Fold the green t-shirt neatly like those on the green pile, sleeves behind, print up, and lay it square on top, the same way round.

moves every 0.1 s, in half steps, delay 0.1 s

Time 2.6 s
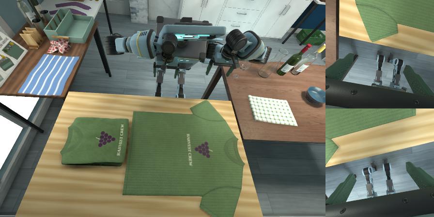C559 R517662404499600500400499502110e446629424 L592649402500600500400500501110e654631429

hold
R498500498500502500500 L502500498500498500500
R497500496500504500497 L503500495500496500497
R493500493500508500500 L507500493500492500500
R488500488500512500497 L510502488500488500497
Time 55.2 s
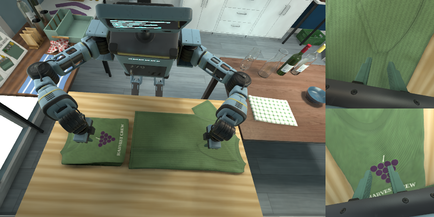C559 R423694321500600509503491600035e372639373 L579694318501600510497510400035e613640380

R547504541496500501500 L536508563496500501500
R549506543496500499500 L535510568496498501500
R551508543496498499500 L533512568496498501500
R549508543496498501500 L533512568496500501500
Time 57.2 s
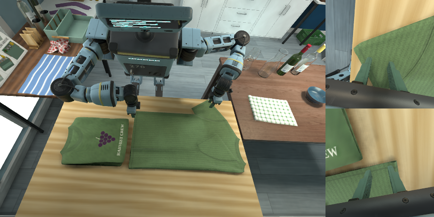C559 R472711366500600500502500600035e395650361 L604712393500600500498500400035e630631459

R517512518 L502512528
R510508511 L500506516
L501502508
hold
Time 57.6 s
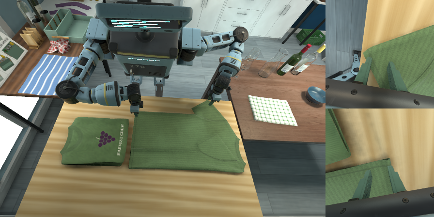C559 R475714370500600500502500600035e399653360 L605714399500600500498500400035e628628465

hold
R500504500 L500504502
R502508498 L502508502e501504504
R502512498 L502512502e500508500
R502516498 L502516502
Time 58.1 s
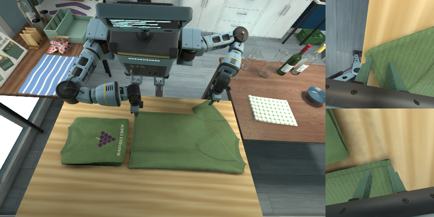C559 R475715370500600500502500600035e399654361 L605715399500600500498500400035e628629465

R500518498 L502518502
R500518498 L502518502
R500518500 L500518502
R500518500 L498518500
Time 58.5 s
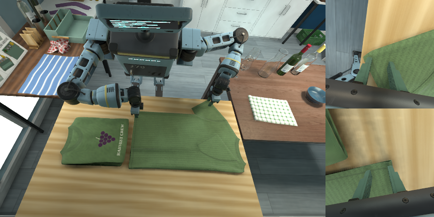C559 R475718369500600500502500600035e399656361 L605718399500600500498500400035e629629464

R500514500 L500514500
R500510500 L500510500
R500506500 L500506500
hold
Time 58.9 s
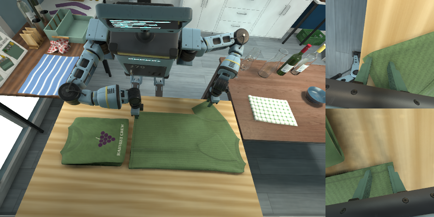C559 R475721369500600500502500600035e399658361 L605721400500600500498500400035e629629463

hold
R500506500500500500496 L500508500500498500496
hold
hold
hold
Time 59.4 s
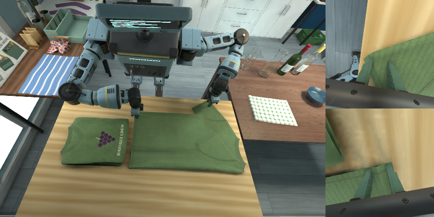C559 R475721369500600499502501600031e399658361 L605721399501600500498500400031e629629463

R500506500502500500494 L500508500500500502495
hold
hold
hold
R500506500500500502495 L502508500500500500494
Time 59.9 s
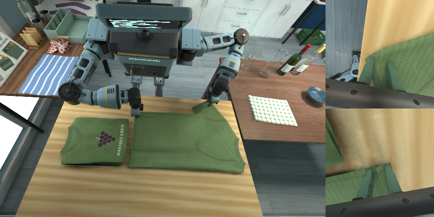C559 R475721369500600500502500600026e399658361 L605721399500600500498500400026e629629463

hold
R500506500500500500494 L500508500500500500495
hold
R500506500502500500495 L500508500500500500494
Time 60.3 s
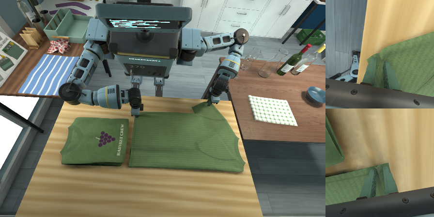C559 R475721369500600500502500600016e400658361 L605721399500600500498500400016e629629463

hold
R500506500500500500496 L502508500500500500496
hold
R500506500500502500495 L502508502500500500495
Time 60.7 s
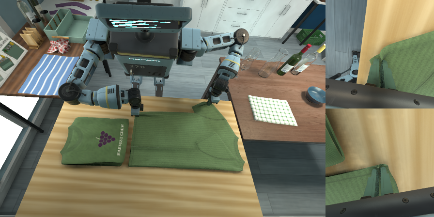C559 R475721369500600500502500600006e399658361 L605721399500600500498500400005e629629463

hold
R500508502
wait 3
R500506500 L500506500
R500504500 L502504498
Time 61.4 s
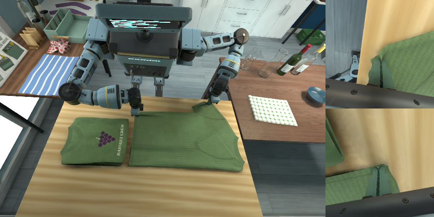C559 R475721369500600499502501600002e399658361 L605721399500600499498499400002e629629463

R500502500 L501498494
R500498498 L501492492
R500494498e502490498 L500484488
R499490496 L500476484
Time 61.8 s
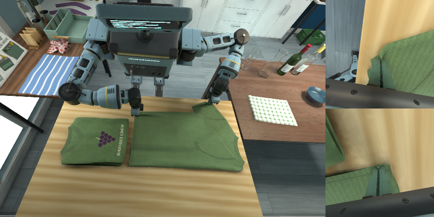C559 R475721369500600500502500600002e399658361 L605720398500600500498500400002e629629463

R501486496 L499472482
R501484494 L499468478e503506495
R499482494 L498464476e503510491
R499482492 L500462474e504506487
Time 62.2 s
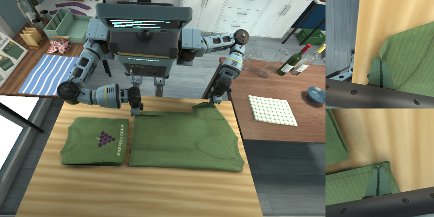C559 R475717368500600500502500600002e399655361 L605713394500600500498500400002e630630462

R499484492 L499460470500502500500e506506485
R500484490 L499458466e507506481
R501488492 L499458466e506510473
R500488490 L501456465
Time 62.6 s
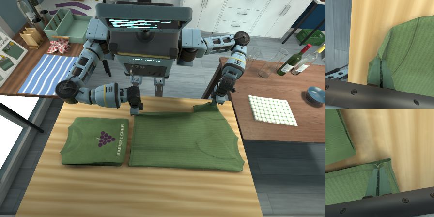C559 R475714366500600500502500600002e399653360 L605704387500600499498499400002e631632458

R498488490 L499458468
R498488490 L499460466
R500490490 L499462464
R500490488 L500462464
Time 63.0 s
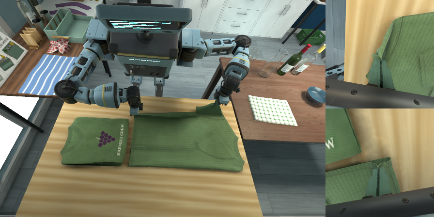C559 R475711364500600500502500600002e399652360 L605695379500600499498499400002e632633452

R500490488 L500464462
R500492488502498500500 L498468462
R500492486504500499500 L500468460
R500490484504500499500 L499466456
